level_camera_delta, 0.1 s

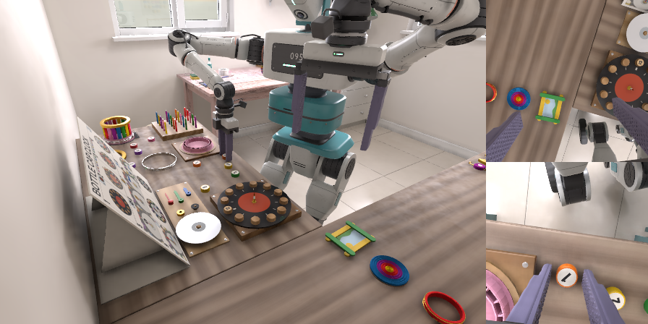R -65 522 986, 0 100 0, 50 0 -87, 44. L 172 220 508, 0 100 0, -82 0 57, 128. Base. Camera 537, 0 49 87, 100 -1 0

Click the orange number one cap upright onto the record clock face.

R500500500500499500474 L500500500 B500500500
